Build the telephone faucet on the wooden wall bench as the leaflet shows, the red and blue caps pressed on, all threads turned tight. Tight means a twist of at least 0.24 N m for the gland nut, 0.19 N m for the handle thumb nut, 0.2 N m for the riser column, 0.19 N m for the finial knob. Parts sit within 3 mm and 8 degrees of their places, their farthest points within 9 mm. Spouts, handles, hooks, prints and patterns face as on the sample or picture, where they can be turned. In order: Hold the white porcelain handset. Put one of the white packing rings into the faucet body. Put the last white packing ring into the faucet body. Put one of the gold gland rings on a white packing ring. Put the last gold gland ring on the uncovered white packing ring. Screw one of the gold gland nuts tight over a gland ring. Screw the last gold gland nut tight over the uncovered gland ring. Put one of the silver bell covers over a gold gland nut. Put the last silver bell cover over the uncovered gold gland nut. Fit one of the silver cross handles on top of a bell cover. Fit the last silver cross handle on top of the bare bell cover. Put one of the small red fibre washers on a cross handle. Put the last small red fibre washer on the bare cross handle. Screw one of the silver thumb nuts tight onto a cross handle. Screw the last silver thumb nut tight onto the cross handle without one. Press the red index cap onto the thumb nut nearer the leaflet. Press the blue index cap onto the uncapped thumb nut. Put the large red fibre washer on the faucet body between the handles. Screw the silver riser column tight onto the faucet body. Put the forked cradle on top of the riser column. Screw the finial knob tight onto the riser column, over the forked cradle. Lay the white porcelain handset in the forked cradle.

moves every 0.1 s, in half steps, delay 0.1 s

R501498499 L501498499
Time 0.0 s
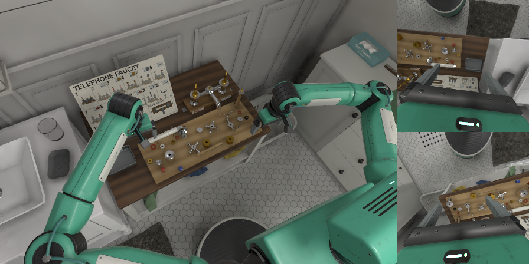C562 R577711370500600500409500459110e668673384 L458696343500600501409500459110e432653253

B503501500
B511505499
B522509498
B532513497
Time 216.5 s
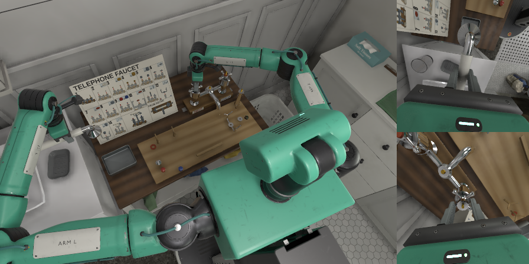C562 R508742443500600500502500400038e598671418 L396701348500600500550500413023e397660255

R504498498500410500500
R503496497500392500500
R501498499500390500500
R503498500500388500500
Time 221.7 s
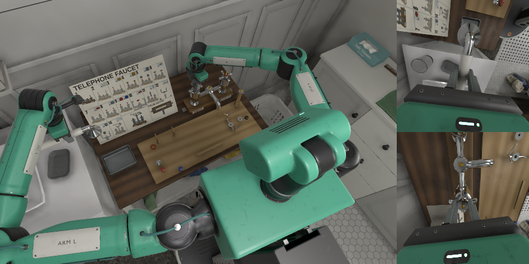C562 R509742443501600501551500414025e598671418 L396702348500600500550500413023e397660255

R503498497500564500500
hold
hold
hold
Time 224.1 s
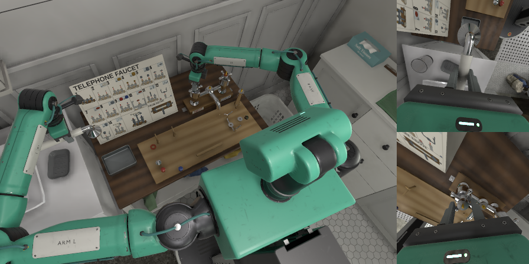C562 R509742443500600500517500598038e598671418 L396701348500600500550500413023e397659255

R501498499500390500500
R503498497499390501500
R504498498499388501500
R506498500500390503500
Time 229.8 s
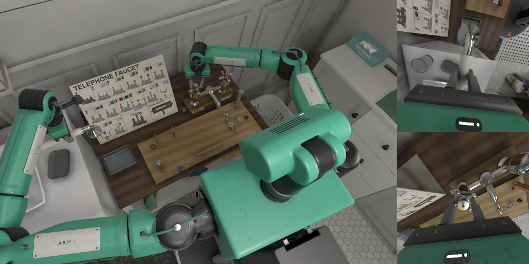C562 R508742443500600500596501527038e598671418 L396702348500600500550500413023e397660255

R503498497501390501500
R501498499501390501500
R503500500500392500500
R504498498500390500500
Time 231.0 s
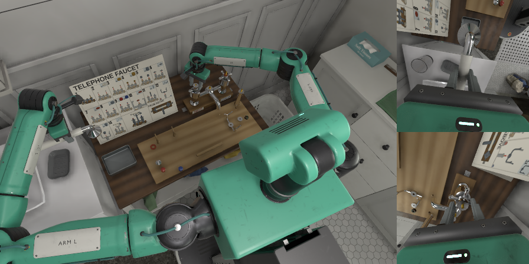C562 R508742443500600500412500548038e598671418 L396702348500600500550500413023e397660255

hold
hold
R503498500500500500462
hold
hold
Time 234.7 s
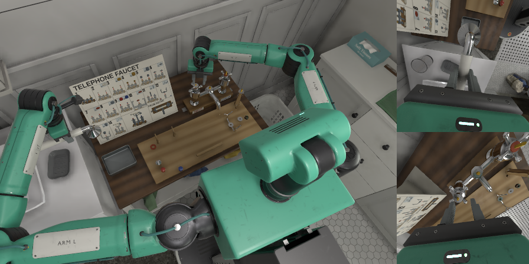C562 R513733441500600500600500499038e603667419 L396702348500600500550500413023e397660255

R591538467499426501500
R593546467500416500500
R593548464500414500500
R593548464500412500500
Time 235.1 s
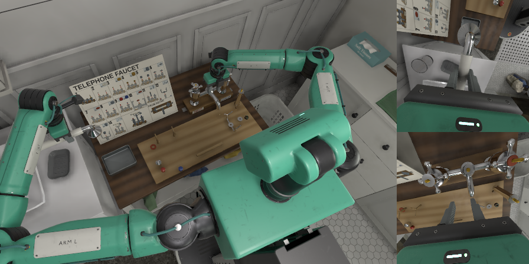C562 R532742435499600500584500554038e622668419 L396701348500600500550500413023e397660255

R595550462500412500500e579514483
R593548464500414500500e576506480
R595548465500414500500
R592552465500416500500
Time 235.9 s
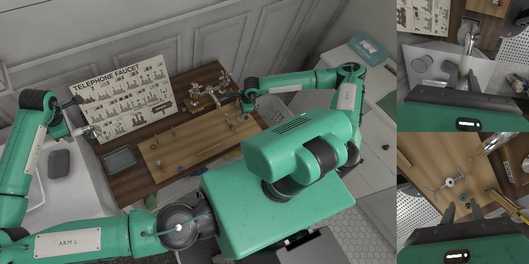C562 R569767420500600500485500599038e655675409 L396701348500600500550500413023e397660255

R504520498
hold
R501498499500500500500
hold
hold
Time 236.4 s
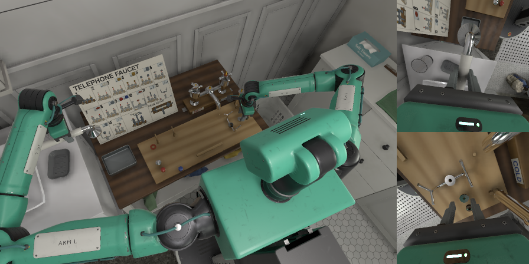C562 R570771420500600500484500599038e656678408 L396702348500600500550500413023e397660255

hold
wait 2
R503504500
R503512503500498500500
R503524503500496500500
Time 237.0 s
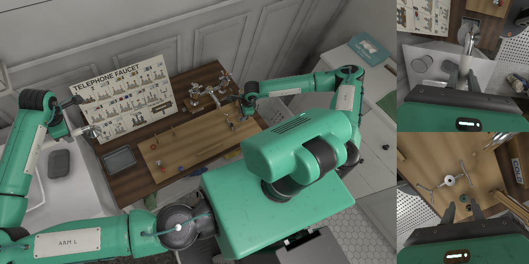C562 R570772420500600500483500599038e655678408 L396701348500600500550500413023e397660255

R503534503500496500500
R503534503e485514505
R501530501e483508506
R501520499e489508503
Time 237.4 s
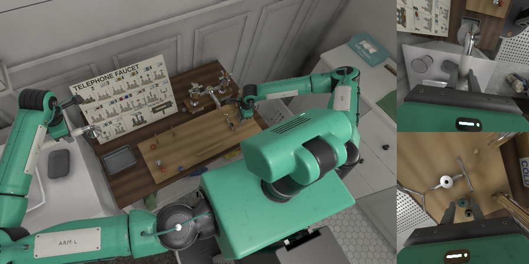C562 R570779421500600500481500598038e653681408 L396702348500600500550500413023e397660255

R503510497
R503504497
hold
hold
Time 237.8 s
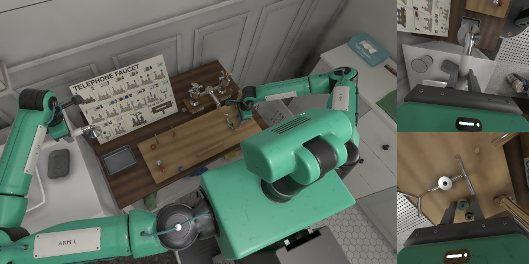C562 R570782421500600500481500598038e652682409 L396701348500600500550500413023e397660255

R503498500
hold
hold
R501498499500500500462
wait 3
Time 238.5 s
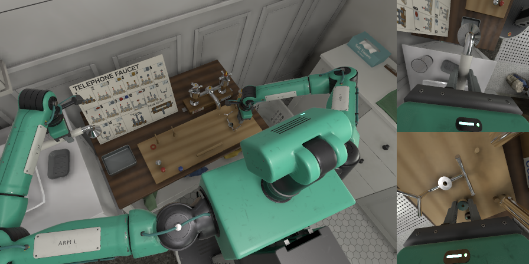C562 R570781421500600500481500598026e652682409 L396701348500600500550500413023e397660255

hold
R503488500500498500500
R500474503500492500500
R493452513500474500500
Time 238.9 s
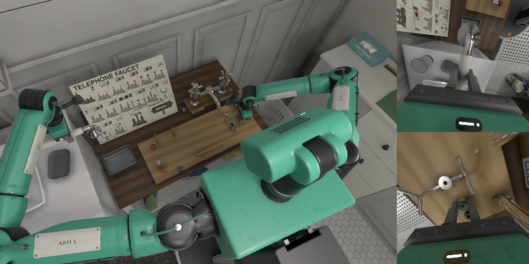C562 R570780422500600500480500598025e652681409 L396702348500600500550500413023e397660255

R488432525500452500500
R484418532499430501500
R480414536499414501500
R480414539501408501500e485452511
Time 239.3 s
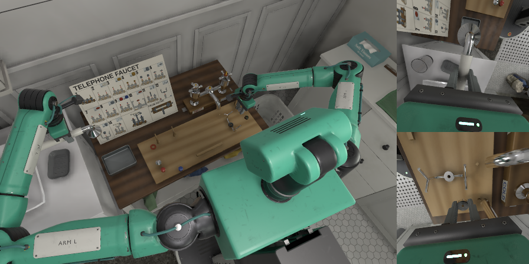C562 R566762429500600500434500575025e652672410 L396702348500600500550500413023e397660255

R480414539501408501500
R480416542500408500500
R476420546500406500500
R472426553500406500500
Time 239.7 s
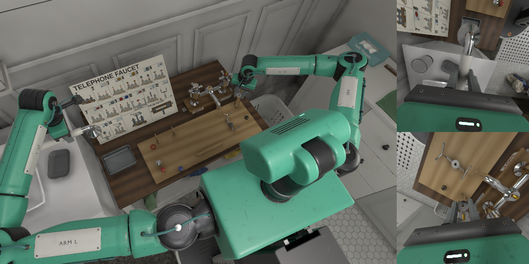C562 R561744438500600500401500514025e648663412 L396701348500600500550501413023e397661255

R470434559500408500500e460474514
R466446566501408501500e446478518
R462456574501410501500
R461468575501418501500
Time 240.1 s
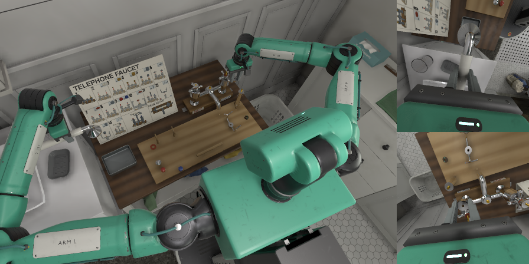C562 R554733451500600499411500454025e641659414 L396702348500600500550500413023e397660255

R462478574501432501500
R471488555501458501500
R484494535503484500500
R494498516
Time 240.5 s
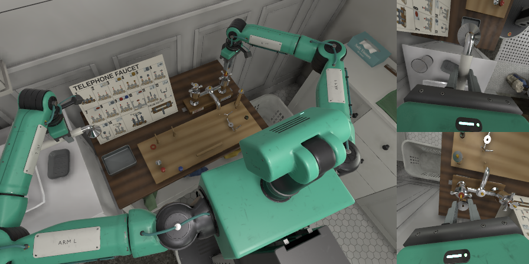C562 R546728465500600499437499422025e628660418 L396702348500600500550500413023e397660255

hold
hold
R504498498
hold
hold
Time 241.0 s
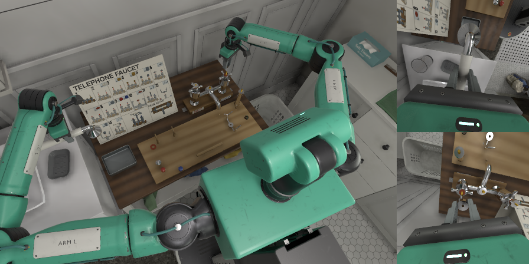C562 R546728467500600500438500422025e626660418 L396702348500600500550500413023e397660255

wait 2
R506502497
R508508494
R511518494499500501500
R511526494
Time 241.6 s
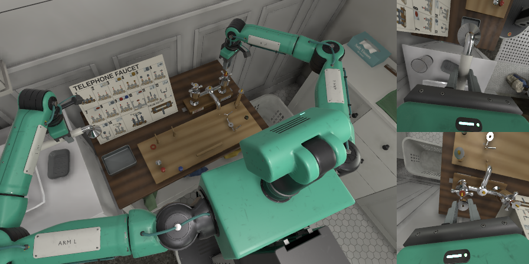C562 R546730466500600500438500422025e627660418 L396702348500600500550500413023e397660255

R510528495
R506528497
R503520497
R503512497
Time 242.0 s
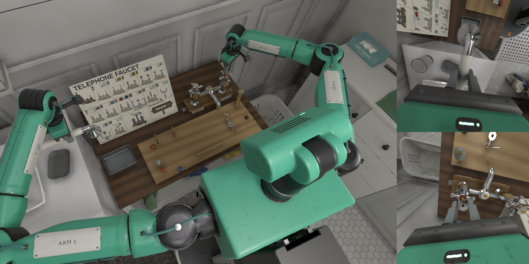C562 R547736466500600500438499422025e627663418 L396702348500600500550500413023e397660255

R504504498
hold
hold
R504502498
R504508498
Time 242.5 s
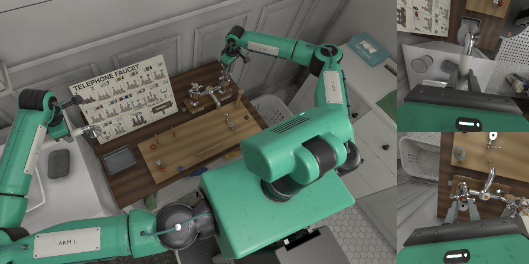C562 R547738466500600500438499422025e627664418 L396702348500600500550500413023e397660255

R501514499
R501516499
R504514498
R504510498
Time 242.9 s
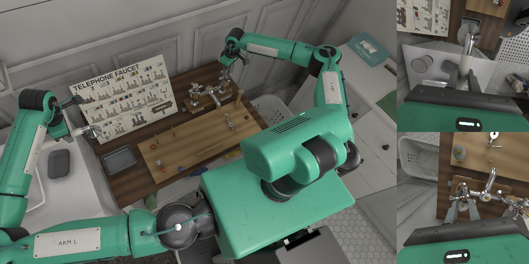C562 R547741466500600500438500422025e627666418 L396702348500600500550500413023e397660255

hold
hold
hold
R503502497499546501500e492496503
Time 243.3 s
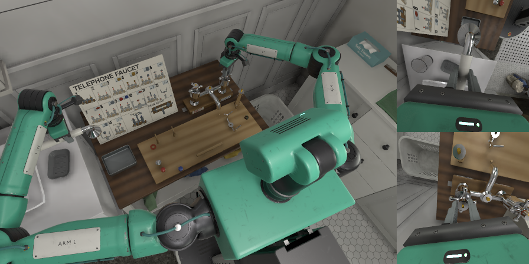C562 R547742466500600500438500422025e627666418 L396701348500600500550501413023e397660255

R503502497497592500500
R503502497499608499500
R503502497499610499500
R503502497499610499500
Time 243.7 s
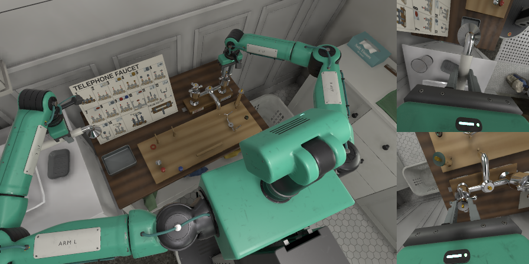C562 R547742466500600500403500476025e627665418 L396702348500600500550500413023e397660255

R503502497499608499500
R504502498499610499500e489494500
R504502498497612500500
R504502498496610499500
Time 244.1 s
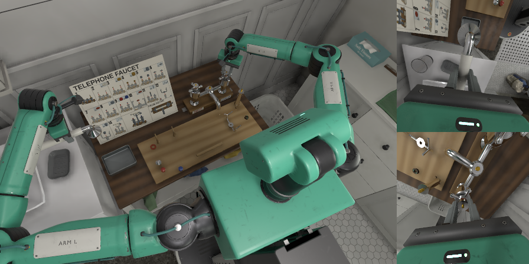C562 R547742466499600501417499556025e626664418 L396701348500600500550501413023e397660255

R504502498496610499500
R504502498496610499500
R504502498496610499500
R504502498496610499500e489494500
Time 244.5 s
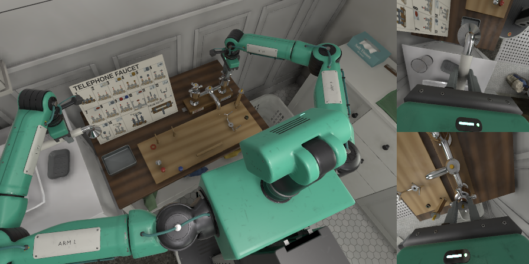C562 R547742466500600501486499599025e626663418 L396702348500600500550500413023e397660255

R506502497496610499500
R504502496494610500500
R504502496494610500500
R504502496494608500500
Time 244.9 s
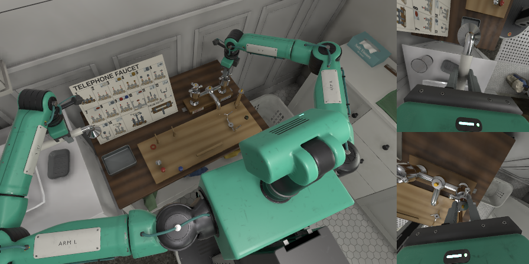C562 R547742466500600502556499583025e626662418 L396702348500600500550500413023e397661255

R504502496496608502500
R504502496496610502500e490494502
R504502496496610502500
R504502496496610502500
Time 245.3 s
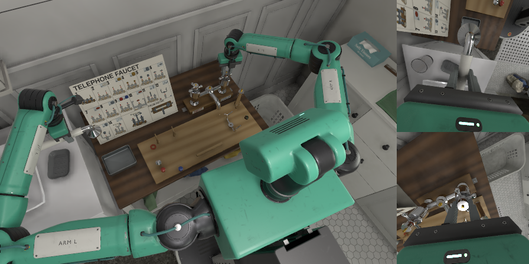C562 R547742466500600501600500504025e625659418 L396701348500600500550500413023e397660255

R504502496497610500500
R503502494497610500500
R503502494497610500500
R503502494497608500500e487496502
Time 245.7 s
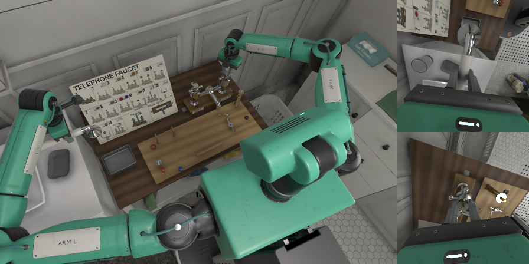C562 R548742466500600501570500428025e624658418 L396702348500600500550500413023e397660255

R503502494497608500500
R503502494497608500500
R503502494497602500500
R503502494497564500500
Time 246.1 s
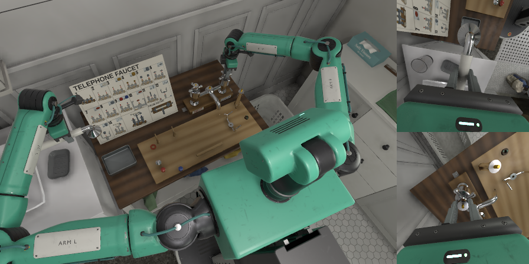C562 R548742466500600501505501400025e624657418 L396702348500600500550500413023e397660255

hold
hold
hold
R501502496497500500513
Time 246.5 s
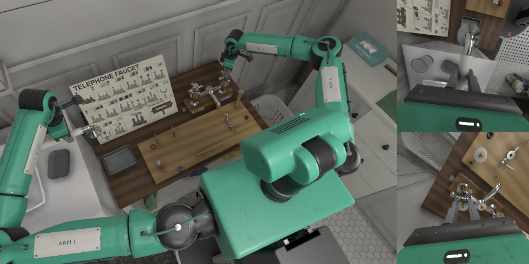C562 R548742466500600501477501403025e624656418 L396702348500600500550500413023e397660255

hold
hold
R503498497
R503498497500474503500
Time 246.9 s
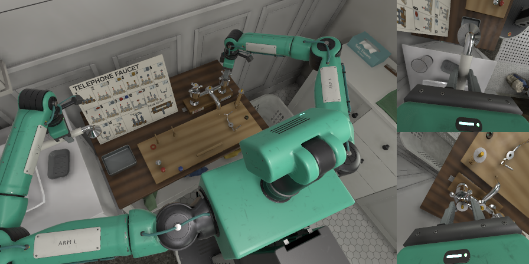C562 R547742466500600500476500403038e623656418 L396702348500600500550500413023e397660255

R504498498500426503500e496506502
R504498498501396501500
R501498499501388501500
R501498499501384501500
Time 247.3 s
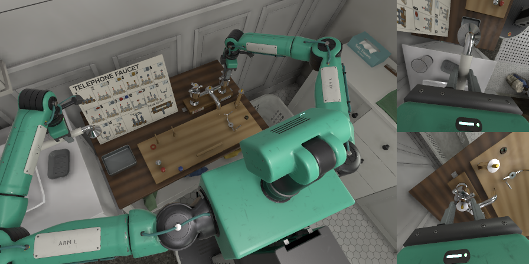C562 R548742465500600500523500403038e624657418 L396701348500600500550500413023e397660255

R503498500500384503500
R504498498500384503500
R504498498501384501500e497504500
R503498500501386501500
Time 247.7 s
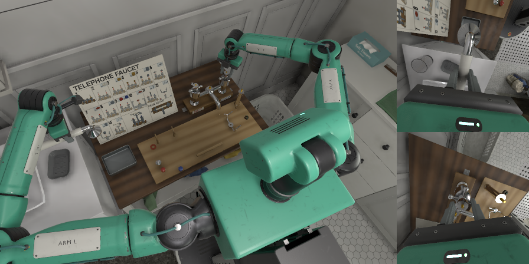C562 R547742465500600499594500467038e625660418 L396701348500600500550500413023e397660255

R503498500501384501500
R504498498500384503500
R504498498500384503500
R504500498501384501500
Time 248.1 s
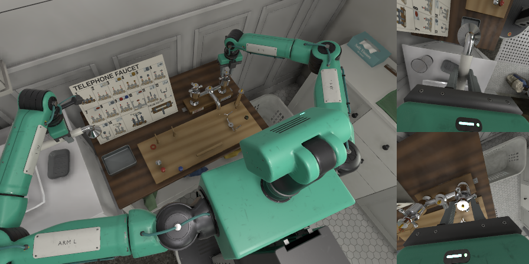C562 R547742465500600499590500543038e625661418 L396702348500600500550500413023e397660255

R501498499501384501500e494504500
R501496499500386503500
R501496499500384503500
R504498498500384503500
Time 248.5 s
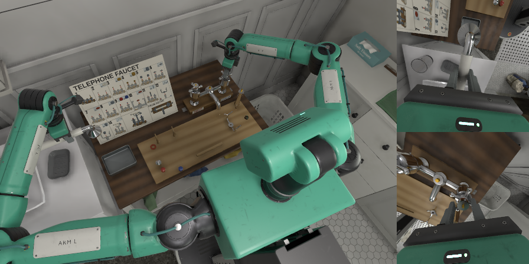C562 R547742466500600500513500599038e626663418 L396702348500600500550500413023e397660255

R504500498501386501500
R504500498501384501500
R501498499501384501500e493504502
R501496499500386503500
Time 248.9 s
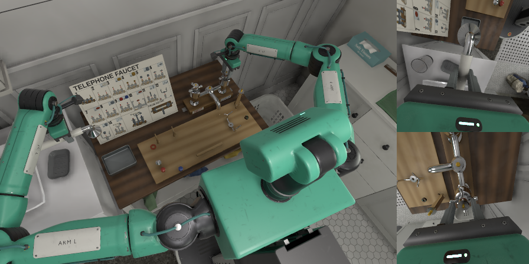C562 R548742465500600500440500580038e626665418 L396701348500600500550500413023e397660255

R501498499499384501500
R504500498500386500500
R504498498501384501500
R504498498500384503500e496500502
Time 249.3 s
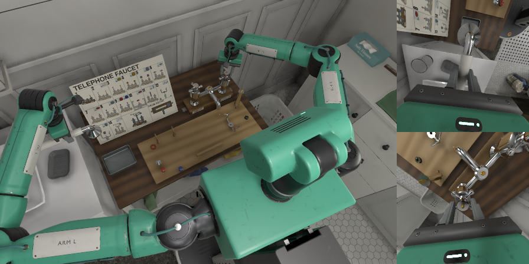C562 R547742465500600499400500504038e626666418 L396702348500600500550500413023e397660255

R503498500500384503500
R501496499501412501500
R503498497500458500500
R504500498500490500500
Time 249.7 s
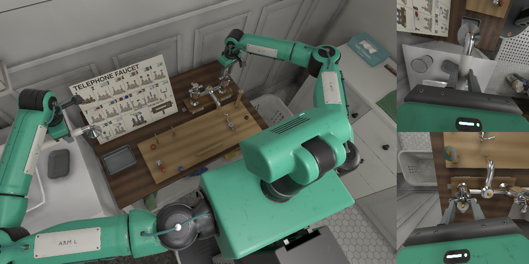C562 R547742466500600499428499431038e627666418 L396701348500600500550500413023e397660255

hold
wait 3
R503498497
hold
hold
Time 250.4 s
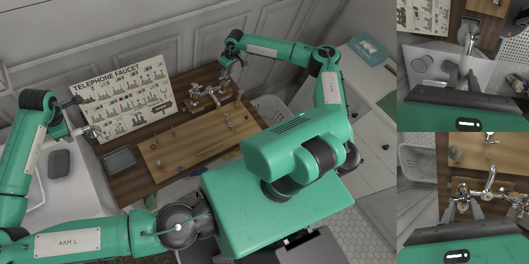C562 R547742465500600499431499428038e627666418 L396702348500600500550500413023e397660255

R504498498500500500462
hold
hold
hold
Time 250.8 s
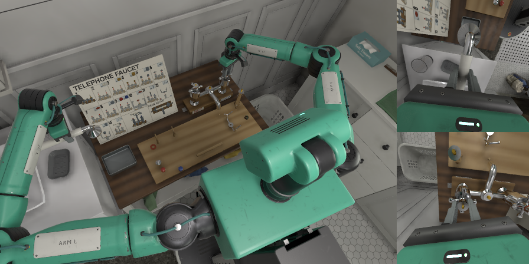C562 R548742465500600499431499428026e627666418 L396702348500600500550500413023e397660255

R501498499500508500500
R501498499500548500500
R501498499501592499500
R503498500501612499500
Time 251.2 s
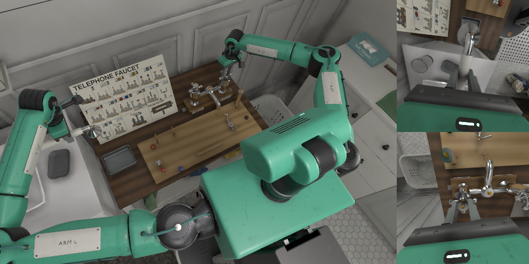C562 R547742465500600500409499458025e627666418 L396701348500600500550500413023e397660255

R503498500501614499500e492496503
R504498501500616497500
R504498501500616497500
R504498501500614497500e489494500
